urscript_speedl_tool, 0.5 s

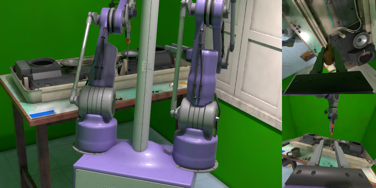R 149 466 1686, -72 0 69, 69 0 72, 35. L -50 478 1916, 0 100 9, -13 -9 99, 26. Camera 740, 1 38 92, 100 -3 0

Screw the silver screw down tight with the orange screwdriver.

speedl(in_tool([0.000, 0.000, 0.000, 0.00, 0.00, 0.00]), a=5) # right
rq_move(143) # right
speedl(in_tool([0.000, -0.001, 0.000, 0.00, 0.00, 1.39]), a=5) # left
rq_move(255) # left
